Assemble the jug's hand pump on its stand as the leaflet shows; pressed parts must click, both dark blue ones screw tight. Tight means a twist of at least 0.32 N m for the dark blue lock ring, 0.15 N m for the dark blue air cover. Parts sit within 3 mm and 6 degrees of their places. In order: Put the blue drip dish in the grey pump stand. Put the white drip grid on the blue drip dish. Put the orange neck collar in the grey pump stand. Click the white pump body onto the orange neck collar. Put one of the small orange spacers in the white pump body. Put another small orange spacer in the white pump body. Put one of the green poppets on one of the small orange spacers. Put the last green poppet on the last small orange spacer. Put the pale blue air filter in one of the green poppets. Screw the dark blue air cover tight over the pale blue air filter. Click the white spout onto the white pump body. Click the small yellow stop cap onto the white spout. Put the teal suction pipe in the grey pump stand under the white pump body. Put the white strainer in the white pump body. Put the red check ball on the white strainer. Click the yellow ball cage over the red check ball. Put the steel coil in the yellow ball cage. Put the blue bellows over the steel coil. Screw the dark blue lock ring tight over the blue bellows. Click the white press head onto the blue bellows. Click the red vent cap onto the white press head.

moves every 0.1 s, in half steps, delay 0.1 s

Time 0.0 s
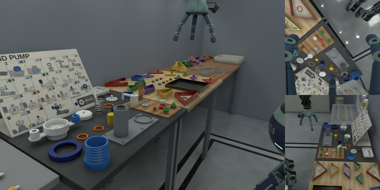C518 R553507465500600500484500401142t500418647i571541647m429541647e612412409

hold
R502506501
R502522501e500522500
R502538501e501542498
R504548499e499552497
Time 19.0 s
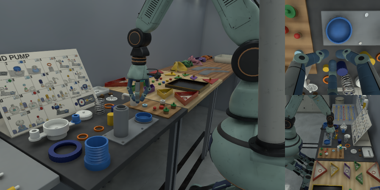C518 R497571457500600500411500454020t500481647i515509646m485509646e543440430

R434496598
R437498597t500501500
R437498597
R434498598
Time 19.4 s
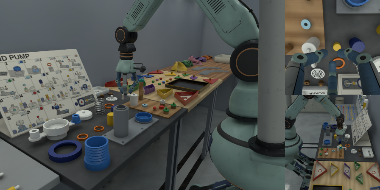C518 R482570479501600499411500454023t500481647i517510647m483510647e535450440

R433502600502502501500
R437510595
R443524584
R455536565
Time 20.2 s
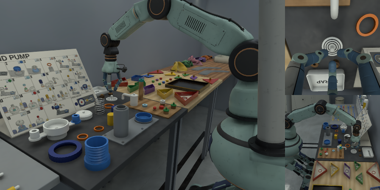C518 R462578509501600499411501455022t500481646i517510647m483510647e521479458

hold
hold
R500516500
R500532500
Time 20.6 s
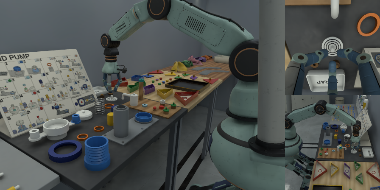C518 R462579510500600500411500455022t500481646i517510647m483510647e521480458

R500536500
R500532500
R500520500
hold
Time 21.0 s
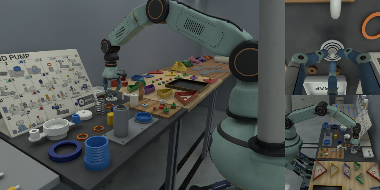C518 R462585510500600500411500455022t500481646i517510647m483510647e520483459

hold
hold
Rt500505500i496497500m505497500
R500502500
Rt500505500i496497500m505497500
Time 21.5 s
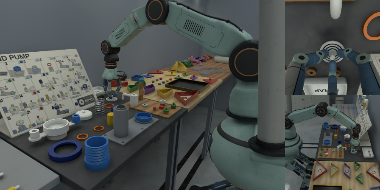C518 R462586510500600500411500455018t500484647i515509647m485508647e520483459

Rt500505500i495497500m505497500
Rt500505500i495498500m505497500
R500498500t500503500i495497500m503498500
R501486498t500504498i494497497m506496496
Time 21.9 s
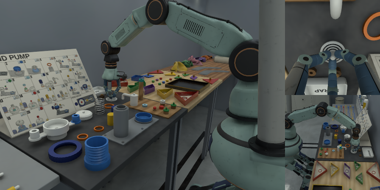C518 R462586510500600500411500455009t500488647i512507648m489506648e520483459

R503470497t500510494i487492491m514492490
R508446490t500515491i481489486m521488485
R515426480t500516491i480489486
R530424453t500515491
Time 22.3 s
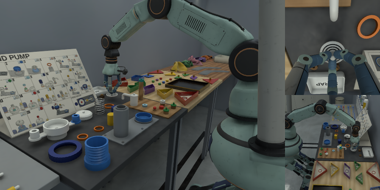C518 R464575507500600500411500455006t500489646i510505646m491505646e523474456

R546440429
R558464414
R562488407t500514492
R564502401
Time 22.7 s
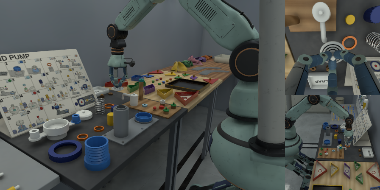C518 R474567492500600501411500455006t500490646i510506646m491505646e529459447

R565506399498498499500
R565508404
R565508405
R563510403
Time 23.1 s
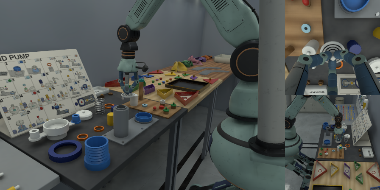C518 R488568471499600500411500454006t500490646i510506646m491505646e538446436

R563512405
R559516410
R553520421
R536528449
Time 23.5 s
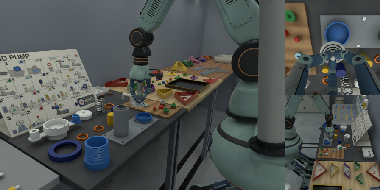C518 R501572450500600500411500454006t500490646i510506646m491505646e546438427

R516530478
R504520493
hold
R500500500500498500500
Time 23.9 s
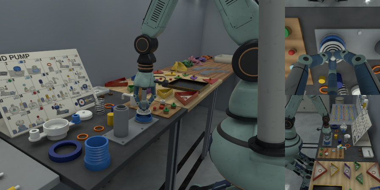C518 R505576445500600500411500454006t500490646i510506646m491505646e545438426

hold
R498502499
R499510502
R501518503497500501500
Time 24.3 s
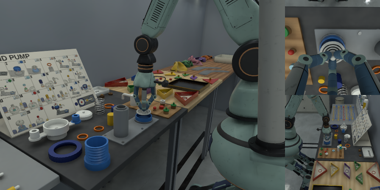C518 R505577445500600500411500454006t500490646i510506646m491505646e544438426

R502518501
R500514500
R500514500
R500518500
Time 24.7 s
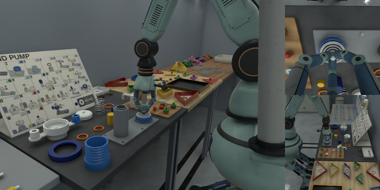C518 R505581445499600499411499454006t500490646i510506646m491505646e542440428

R500518500
R500514500
R500510500
hold
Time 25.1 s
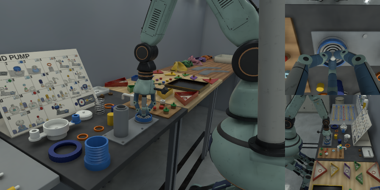C518 R505584445500600499411499454006t500490646i510506646m491505646e539443430

R500500500
hold
Rt500511494i484492490m515492490
Rt500504498i494497497m505497497
Rt500499500i501500500m499500500
Rt500497500i503501500m498501500
Rt500495500i504502500m496502500
Rt500490500i508505500m491506500
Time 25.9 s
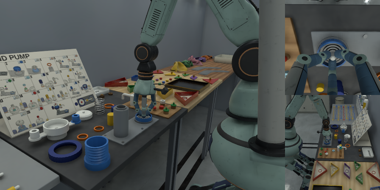C518 R505584445499600499411499454011t500487646i513507647m488506647e539443430

Rm492505500
Rt500495500i504503500m495503500
hold
hold
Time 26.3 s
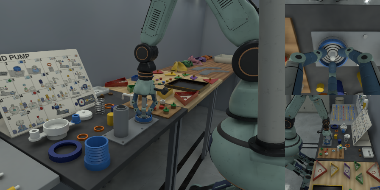C518 R505584445499600499411499454028t500478646i519511647m481511647e539443430

R500498500
R500482500
R497466503
R482460517
R460462537500496500500
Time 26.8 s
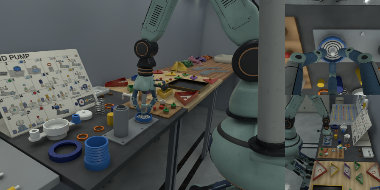C518 R503578447499600499411499454028t500478646i519511647m481511647e543440428

R435472557500490500500
R417484572500486500500
R414496577501486498500
R412500581502486501500
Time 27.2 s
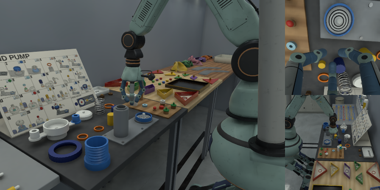C518 R489574459500600499415499447028t500478646i519511647m481511647e539443431

R414502577502484501500
R414508575502484501500
R420522571502486501500
R432534560502490501500
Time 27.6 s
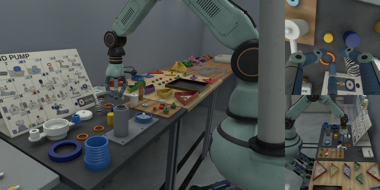C518 R468576478501600499423500436028t500478646i519511647m481511647e526459442

R458540537501494503500
R482538515
R494522504
R498508499502500501500
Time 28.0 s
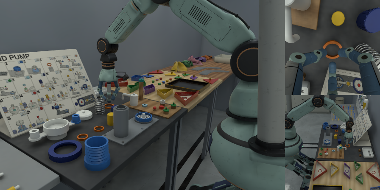C518 R462583483500600499425500434028t500478646i519511647m481511647e521468446

hold
hold
hold
hold
Rt500488500i511506500m489506500
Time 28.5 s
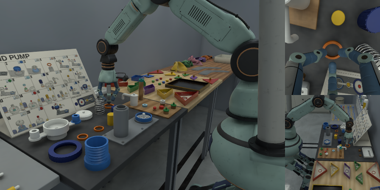C518 R462583483500600500425500434028t500478646i519511647m481511647e520468446

Rt500484500i514508500m486508500
hold
Rt500494500
hold
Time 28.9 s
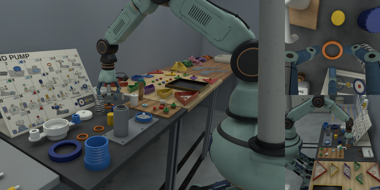C518 R462583483500600500425500434057t500463646i532518647m468518647e520468446

hold
R500506500
R500516500
R500524500
R500524500
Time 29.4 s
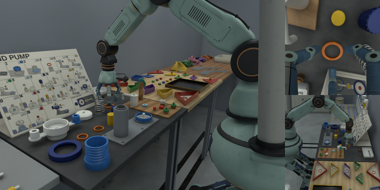C518 R462585483500600500425500434060t500462646i533519647m467519647e520468446

R500518500
hold
R500502500
hold
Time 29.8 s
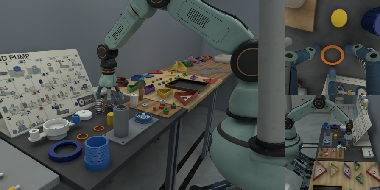C518 R462589483500600500425500434060t500462646i533519647m467519647e519471447

hold
Rt500504500i495498500m504497500
hold
Rt500504500i495497500m505498500
Rt500504500i496497500m505498500
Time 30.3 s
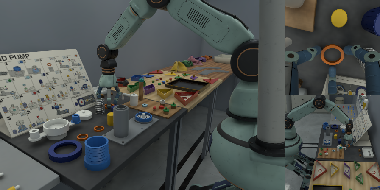C518 R462589483500600500425500434052t500466646i529517647m470517647e519471447

Rt500504500i496497500m505498500
Rt500504500i496497500m504497500
Rt500504500i498499500m501499500
Rt500502500i496498499m504498499
Rt500504498i492496497m508496497
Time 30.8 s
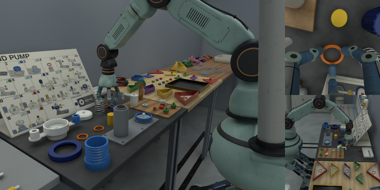C518 R462589483500600500425500434043t500471647i526514647m474515647e519471447

hold
Rt500505499i492496498m508496498
Rt500505499i493496498m507496498
R500494500t500506499i492496497m508495497
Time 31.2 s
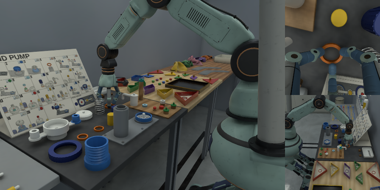C518 R462588483500600500425500434036t500473646i522512646m478513646e519470447

R500482500t500507498i491495496m509495496
R502458494i489495496m510494496
R504432487500502500500t500508497i488494495m511493495
R510418470500506500500t500509497i487494495m512493495
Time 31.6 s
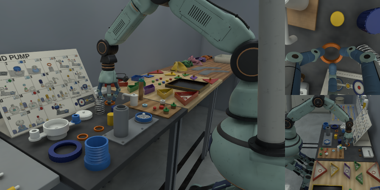C518 R463582482500600500425500434036t500473646i523512646m478513646e520467446

R517414447500508500500
R523424423500510500500
R529442406500510500500
R532460397499510497500
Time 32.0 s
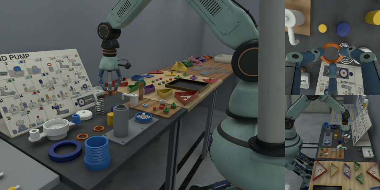C518 R467565469499600501420500439036t500473646i523512646m479513646e529453437

R533468393499510497500
R535474394498512499500
R535474394498512499500
R534474391498510499500
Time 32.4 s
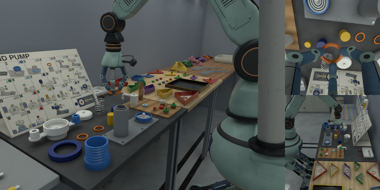C518 R474558446500600501416500446036t500473646i523512646m479513646e538442425

R534476389498510499500
R533480393498510499500
R531486399498508499500
R524500421
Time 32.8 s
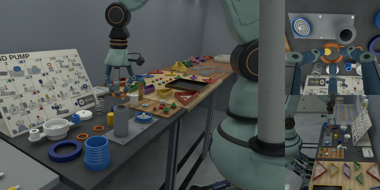C518 R482553422499600501412500453036t500473646i523512646m479513646e548435416

R512518456
R504524480
hold
hold
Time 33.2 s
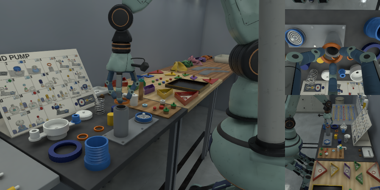C518 R484556413500600500411500453036t500473646i523512646m479513646e549434413

hold
R496508499499500497500
R494518498499500496500
R495518496
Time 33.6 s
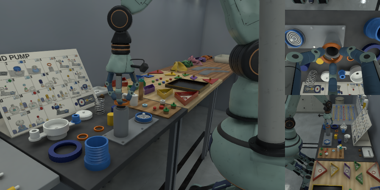C518 R484557413501600500411501453036t500473646i523512646m479513646e548434413

R497514497
R500510500
R500510500
hold
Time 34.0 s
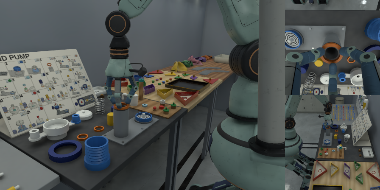C518 R484560413502600500412501453036t500473646i523512646m479513646e545436413

hold
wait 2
Rm511493495
Rt500500499i496499498m503498498
Rt500484501i512508501m486507501
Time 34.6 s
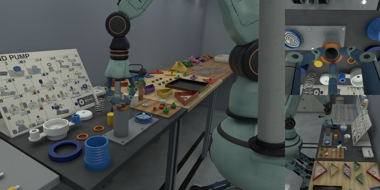C518 R484560413502600500412501453036t500473646i523512646m479513646e544436413

Rt500474501i524515501m475513501
Rt500476501i524515501m475514501
hold
Rt500495499
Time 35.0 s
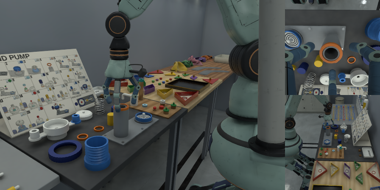C518 R484560413502600500412501453086t500448647i544525647m456525647e544436413

hold
R499498502
R494488500
R482476498498498499500
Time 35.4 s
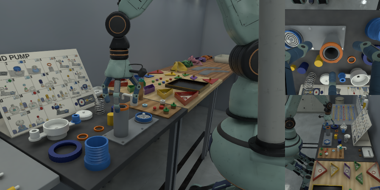C518 R483560413502600500412501453093t500445646i547528647m453527647e544436414

R452480499498484499500
R423490498500468500500
R402502497500454500500
R394510497499446502500
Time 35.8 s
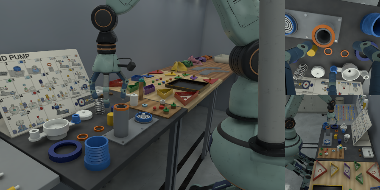C518 R471556412502600499421501439093t500445646i547528647m452527647e540438413

R392516496499442504500
R392520496501440504500
R392524496501440503500
R396528497501442503500
